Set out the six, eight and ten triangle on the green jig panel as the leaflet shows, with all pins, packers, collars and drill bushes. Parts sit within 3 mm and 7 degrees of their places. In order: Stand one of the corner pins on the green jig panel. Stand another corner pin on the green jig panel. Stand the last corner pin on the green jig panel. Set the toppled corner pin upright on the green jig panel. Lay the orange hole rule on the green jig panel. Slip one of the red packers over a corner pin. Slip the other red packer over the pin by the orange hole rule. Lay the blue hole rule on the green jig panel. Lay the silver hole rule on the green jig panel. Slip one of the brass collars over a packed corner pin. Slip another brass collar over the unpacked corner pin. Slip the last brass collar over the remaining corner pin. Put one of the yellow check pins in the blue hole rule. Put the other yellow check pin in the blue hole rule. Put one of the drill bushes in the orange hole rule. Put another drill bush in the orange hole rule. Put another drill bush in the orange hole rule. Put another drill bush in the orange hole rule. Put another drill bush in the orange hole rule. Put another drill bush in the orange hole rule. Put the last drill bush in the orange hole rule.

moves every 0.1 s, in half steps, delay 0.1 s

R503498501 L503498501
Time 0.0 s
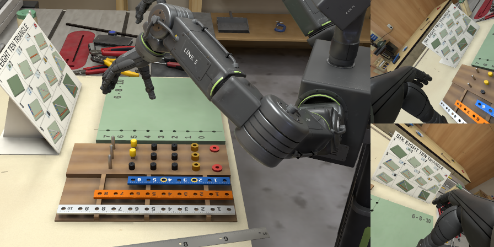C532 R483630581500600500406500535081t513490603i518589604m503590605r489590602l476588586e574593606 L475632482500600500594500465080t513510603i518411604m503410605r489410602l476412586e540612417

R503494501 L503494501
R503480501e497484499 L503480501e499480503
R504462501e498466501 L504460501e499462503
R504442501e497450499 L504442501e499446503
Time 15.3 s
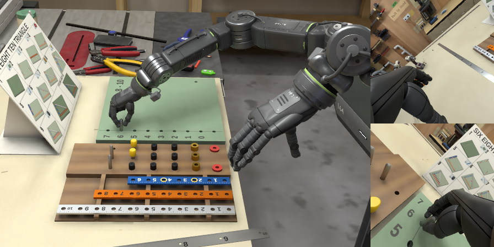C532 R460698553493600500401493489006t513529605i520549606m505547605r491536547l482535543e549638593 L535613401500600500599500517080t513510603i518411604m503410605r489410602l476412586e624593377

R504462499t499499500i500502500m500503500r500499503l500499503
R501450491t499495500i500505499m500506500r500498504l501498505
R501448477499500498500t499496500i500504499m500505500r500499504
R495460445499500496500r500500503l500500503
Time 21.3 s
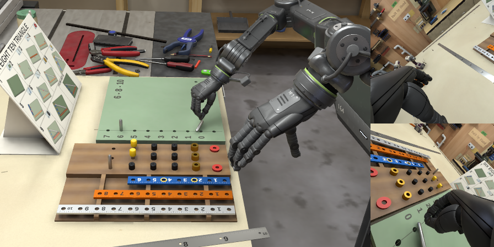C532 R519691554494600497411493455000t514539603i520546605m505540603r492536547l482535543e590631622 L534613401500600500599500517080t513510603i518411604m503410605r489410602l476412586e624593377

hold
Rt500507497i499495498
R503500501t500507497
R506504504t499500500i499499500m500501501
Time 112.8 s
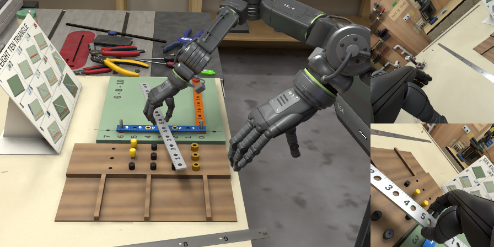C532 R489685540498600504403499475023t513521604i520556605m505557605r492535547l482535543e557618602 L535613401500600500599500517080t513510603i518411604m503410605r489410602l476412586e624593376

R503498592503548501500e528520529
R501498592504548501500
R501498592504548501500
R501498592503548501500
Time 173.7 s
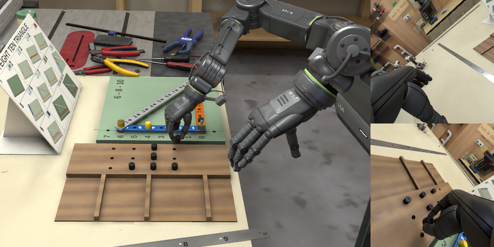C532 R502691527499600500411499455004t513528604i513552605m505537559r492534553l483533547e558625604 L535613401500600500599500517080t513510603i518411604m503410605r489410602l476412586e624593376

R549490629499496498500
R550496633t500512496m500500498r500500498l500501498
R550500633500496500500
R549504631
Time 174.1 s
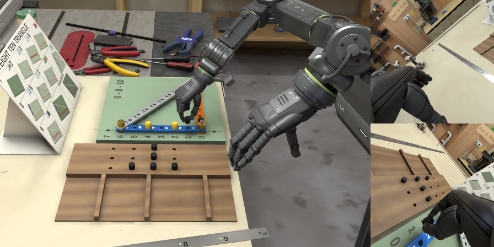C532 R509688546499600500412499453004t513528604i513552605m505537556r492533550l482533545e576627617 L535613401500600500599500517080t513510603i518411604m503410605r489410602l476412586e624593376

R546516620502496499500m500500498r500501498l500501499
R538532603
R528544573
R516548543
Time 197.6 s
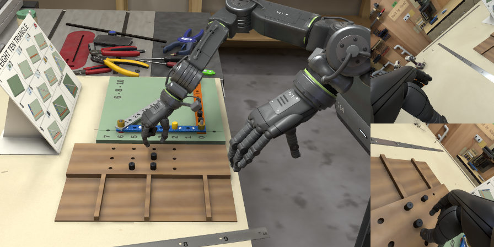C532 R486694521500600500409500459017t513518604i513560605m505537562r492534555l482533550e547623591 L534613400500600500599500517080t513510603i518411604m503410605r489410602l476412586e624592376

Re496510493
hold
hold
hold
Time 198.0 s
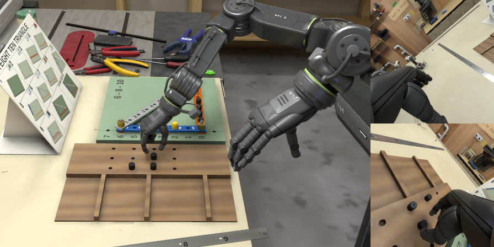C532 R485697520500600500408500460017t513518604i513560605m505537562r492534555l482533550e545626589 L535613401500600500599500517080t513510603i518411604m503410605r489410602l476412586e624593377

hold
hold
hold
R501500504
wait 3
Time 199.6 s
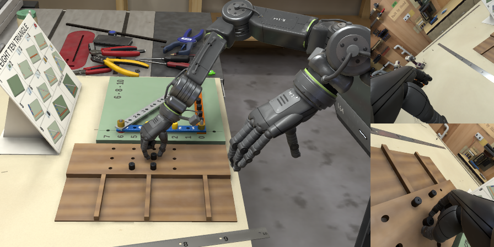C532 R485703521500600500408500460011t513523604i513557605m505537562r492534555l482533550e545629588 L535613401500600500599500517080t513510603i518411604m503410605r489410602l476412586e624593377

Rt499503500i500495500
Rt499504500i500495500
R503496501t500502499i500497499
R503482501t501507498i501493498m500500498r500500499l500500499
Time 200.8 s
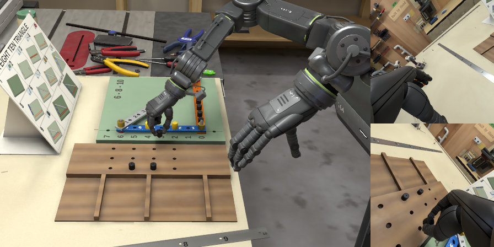C532 R489690530500600500410500457005t513527604i513551605m505537557r492534551l482533546e554622600 L535613401500600500599500517080t513510603i518411604m503410605r489410602l476412586e624592376

R553496630500490500500
R554498632500490500500
R554498632501490497500m500500498r500501498l500501499
R554500632501490497500
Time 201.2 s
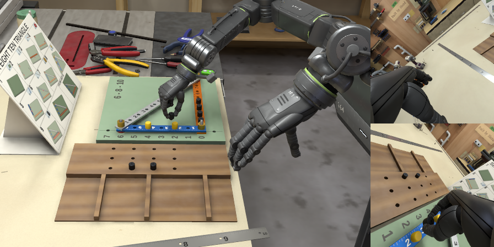C532 R498688553499600500412499452005t513527604i513551605m506537555r492533549l482533544e571624614 L535613401500600500599500517080t513510603i518411604m503410605r489410602l476412586e624592376

R554500632499490498500
R554500632500490500500
R554500632500490500500
R553500630502490499500m500501499r499501499l500501499
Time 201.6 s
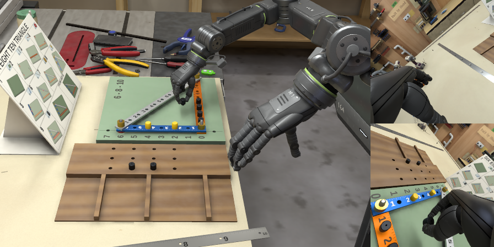C532 R505688571500600499415500448005t513527604i513551605m506537553r492534548l482534543e590629622 L535613401500600500599500517080t513510603i518411604m503410605r489410602l476412586e624592377

R552504628502492499500e583528511
R548516615502492499500e567530505
R541532598500492500500
R528544567
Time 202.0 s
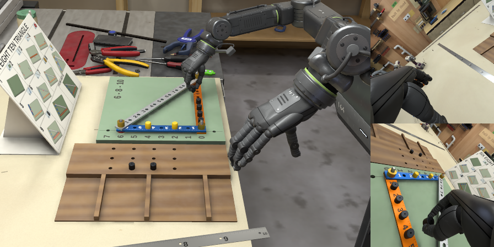C532 R515688595500600500418500443005t513527604i513551605m506538553r491535547l482535542e604634625 L535613401500600500599500517080t513510603i518411604m503410605r489410602l476412586e624592377

R517548539
R509534516
hold
hold
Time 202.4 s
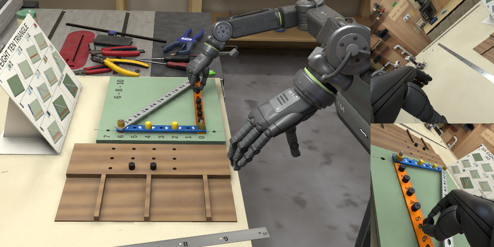C532 R518696604500600499419499441005t513527604i513551605m506538552r491535547l482535542e607636625 L535613401500600500599500517080t513510603i518411604m503410605r489410602l476412586e624592377

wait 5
R501498497
hold
hold
Rt502512497r500501500
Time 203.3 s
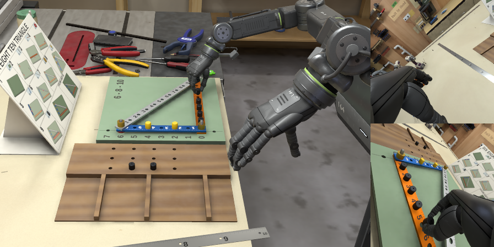C532 R518696604500600500419500441005t513527604i513551605m506538552r491535547l482535542e607636625 L535613401500600500599500517080t513510603i518411604m503410605r489410602l476412586e624592377

hold
hold
hold
R504500499
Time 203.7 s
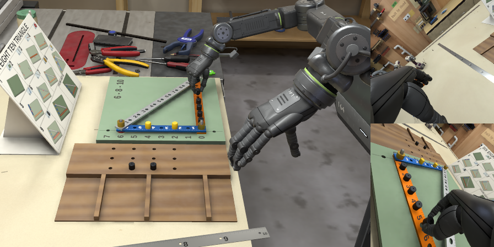C532 R518696604500600500419500441005t514527604i513551605m506538552r491536547l482535542e607636625 L535613401500600500599500517080t513510603i518411604m503410605r489410602l476412586e624592377

R504504499
R504508499
R504510499
R502510499
R502510499
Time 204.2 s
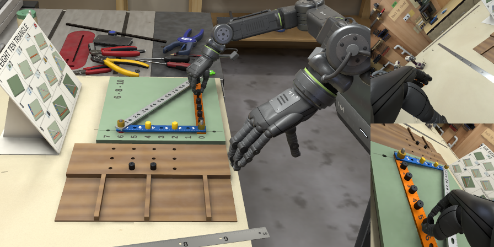C532 R518698604500600500419500441005t514527604i513551605m506538552r491536547l482535542e607636625 L535613401500600500599500517080t513510603i518411604m503410605r489410602l476412586e624592377

R502512499
R502510499
hold
hold
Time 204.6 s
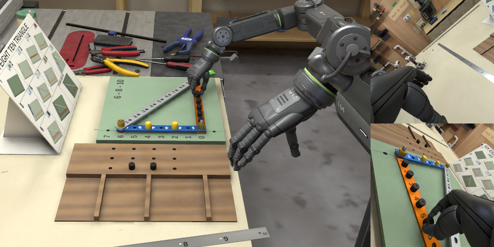C532 R518700604500600500419500441005t514527604i513551605m506538552r491536547l482535542e607635625 L535613401500600500599500517080t513510603i518411604m503410605r489410602l476412586e624592377

hold
Rt501509497i501492498
Rt500503499i500497499
Rt500499500i500501500
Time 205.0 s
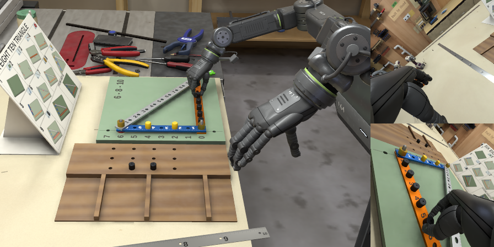C532 R518700604500600500419500441005t514527604i513551605m506538552r491536547l482535542e607635625 L535613401500600500599500517080t513510603i518411604m503410605r489410602l476412586e624592377

Rt500498500
Rt500498500i500502500
R502496499t501500500i500499500
R504478499t500497500i500503500
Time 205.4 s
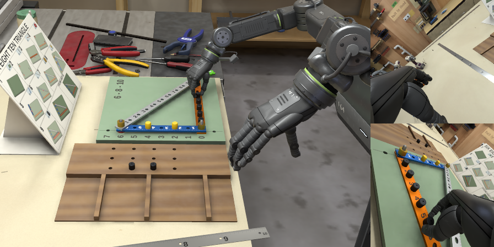C532 R518700604500600500419500441008t513525604i513553605m506538552r491536547l482535542e607635625 L535613401500600500599500517080t513510603i518411604m503410605r489410602l476412586e624592377

R503456495t500494500i500505500m500499504r500499503l500498502
R494440477t499494500i500506500m500500505l500498504
R486436452500502500500m500500505r500499506
R473450418500506500500m500500505r500499504l501500505
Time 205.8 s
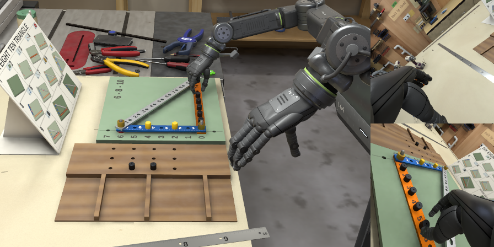C532 R518695603500600500419500441015t513520604i513558605m506537556r491535549l481533544e608635625 L535613401500600500599500517080t513510603i518411604m503410605r489410602l476412586e624592377

R464470390500508500500m500499504r500500503
R458486371500508500500m500499504r500500502l501500503
R455494361500508500500r500500502
R454496359498510501500
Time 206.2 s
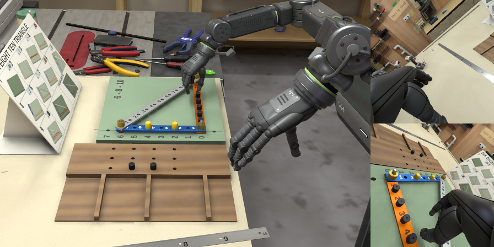C532 R514689590500600500418500443017t513518604i513560605m506537560r491534553l482533549e600632624 L535613401500600500599500517080t513510603i518411604m503410605r489410602l476412586e624592377

R456498359499510503500
R456498359499510503500e385466458 Le500500500
R456498359499510503500
R454498359498510501500
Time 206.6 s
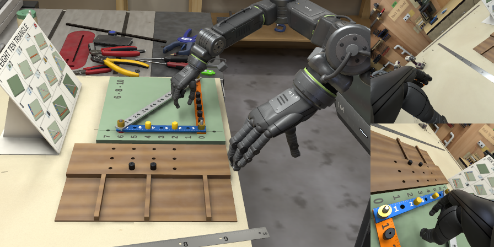C532 R505689565500600500414500448017t513518604i513560605m506536562r491534555l482533550e583628620 L535613401500600500599500517080t513510603i518411604m503410605r489410602l476412586e624592377

R454498359498510501500
R454498359498510501500
R456498361501510502500e390482403
R456498361501510502500e395490391
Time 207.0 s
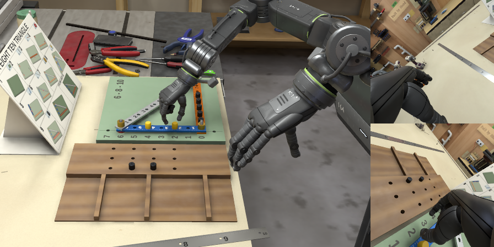C532 R497688541500600500412500453017t513518604i513560605m506536562r491534555l482533550e563623608 L534613401500600500599500517080t513510603i518411604m503410605r489410602l476412586e624592377

R455502363500510500500e406492388
R459516375498510501500e420504391
R465532394498508501500
R476546428
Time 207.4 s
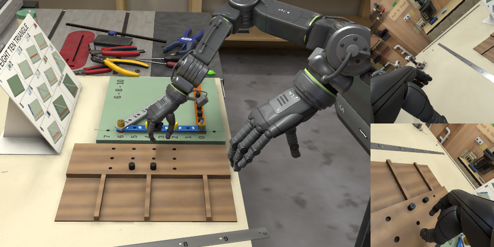C532 R489689519501600501409501458017t513518604i513560605m506536562r491534555l482533550e547621591 L535613401500600500599500517080t513510603i518411604m503410605r489410602l476412586e624592377

R487550460
R496536487499502503500
hold
hold
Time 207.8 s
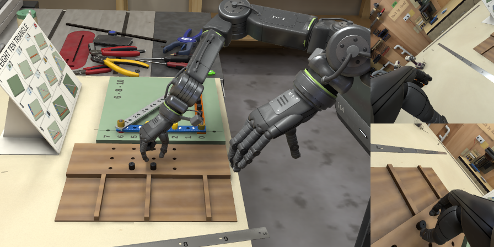C532 R486696509500600500409500460017t513518604i513560605m506536562r491534555l482533550e541625581 L535613400500600500599500517080t513510603i518411604m503410605r489410602l476412586e624592376

hold
R501500502
hold
R501506502
R501518502
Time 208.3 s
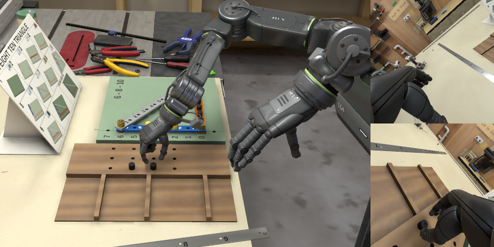C532 R486697509500600500408500460017t513518604i513560605m506536562r491534555l482533550e541626581 L535613401500600500599500517080t513510603i518411604m503410605r489410602l476412586e624592376

R501528502
R503530501499502498500
R503524501t500505500i500496500
hold
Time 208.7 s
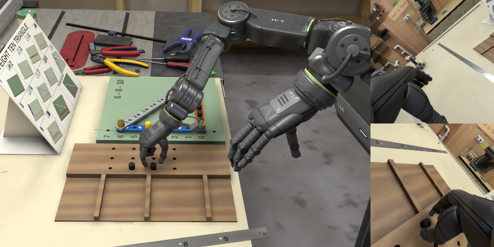C532 R486701509500600500408500460017t513518604i513560605m506536562r491534555l482533550e541628580 L535613401500600500599500517080t513510603i518411604m503410605r489410602l476412586e624592376

R503506501500500500500t500505500i500495500
Rt500504500i500495500
Rt500504500i500495500
Rt500504500i500495500
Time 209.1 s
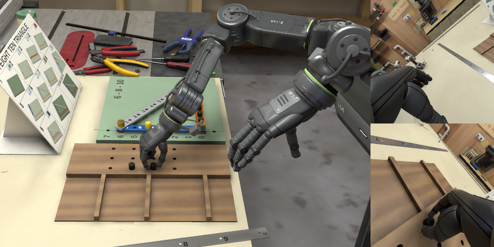C532 R486703509500600500408500461009t513524604i513554605m506536562r491534555l482533550e541629580 L535613401500600500599500517080t513510603i518411604m503410605r489410602l476412586e624592376

Rt499504500i500495500
Rt500503499i501496499
R501488504t500508497i501492497m500500498r500500498l500500498
R501472504t501510496i502490496m500500497
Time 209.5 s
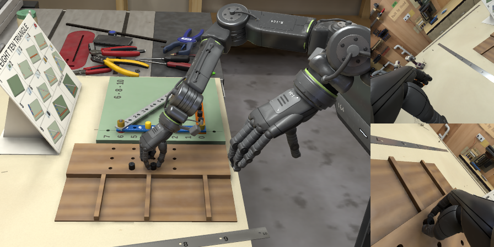C532 R486703509500600500408500460006t513526605i513552606m506536562r491534555l482533550e541629580 L535613401500600500599500517080t513510603i518411604m503410605r489410602l476412586e624592376

R504450513500498500500t501510497r500500498e506470513
R511434526t501511497i502489497m500500497r500500498l501500498e516458530
R517430551500496500500t501512497m500500497r500500498
R526438578500494500500i501489496r500500498l501501498
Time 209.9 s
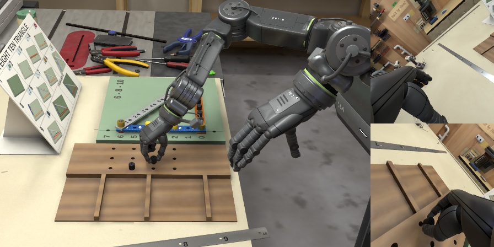C532 R486697511500600500408500460004t513526604i514551605m506536559r491534553l482533548e542625582 L534613401500600500599500517080t513510603i518411604m503410605r489410602l476412586e624592376

R534454603500492500500i501488496m500500497r500500498l500500498
R540472624500492500500r500500498l500500498
R545488637500492500500m500500497r500500498l500500498e587496600
R547496643500492500500e600504600
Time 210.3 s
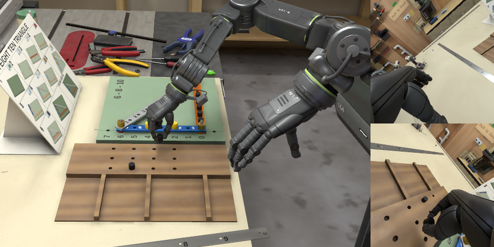C532 R490689522500600500410500457004t513527604i513551605m506537556r492534550l482533545e551622596 L535613401500600500599500517080t513510603i518411604m503410605r489410602l476412586e624592376

R547498643500490500500
R547500643499490498500m500501499r500501498l500501499
R547500643499492498500
R545500643499492498500
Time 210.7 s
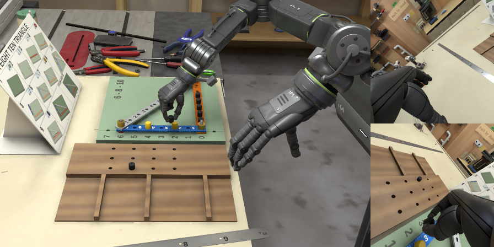C532 R498688548499600500412499452004t513527604i513551606m506537554r492534548l482534544e568623612 L535613401500600500599500517080t513510603i518411604m503410605r489410602l476412586e624592376

R545500643502492499500
R545500645502492499500
R545500643502492499500
R547500643500492500500
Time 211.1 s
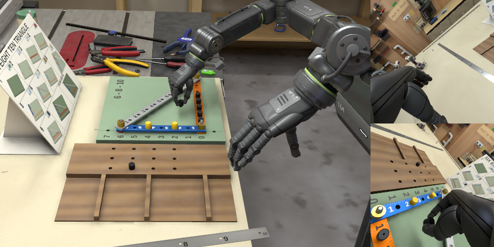C532 R505688572500600500415500448005t513527604i513551606m506538553r492535547l482534543e587628621 L535613401500600500599500517080t513510603i518411604m503410605r489410602l476412586e624592376

R547500643500492500500
R547500643500492500500e572530508
R544508635502492499500
R540522622502492499500
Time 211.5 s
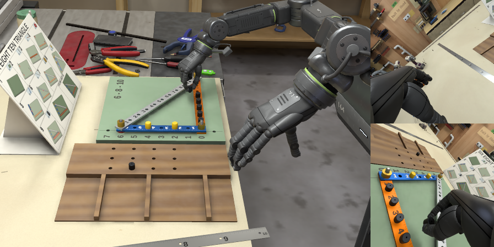C532 R511688592500600499417499445005t513527604i513551606m506538553r492535547l482534543e602633625 L535613401500600500599500517080t513510603i518411604m503410605r489410602l476412586e624592377

R531536595502492499500
R521548563
R512542532
R506528513
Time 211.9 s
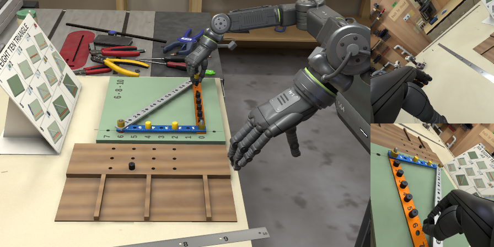C532 R517693612500600499419500441005t513527604i513551606m506538553r492535547l482534543e607636625 L535613401500600500599500517080t513510603i518411604m503410605r489410602l476412586e624592376

hold
hold
hold
hold
